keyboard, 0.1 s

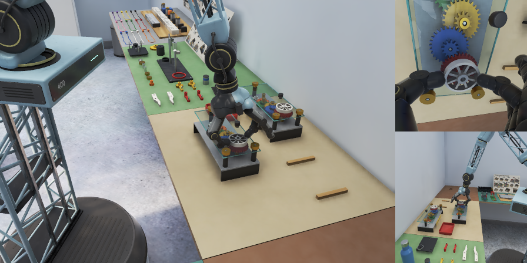R 122 562 819, 22 98 0, 92 -20 35, 47, tips 0 -36 160, 30 95 176, 0 35 162, -30 95 176. Base. Camera 666, 0 54 84, 100 0 0

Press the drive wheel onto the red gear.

> x15 thumb 0 -6 2 middle 0 10 5
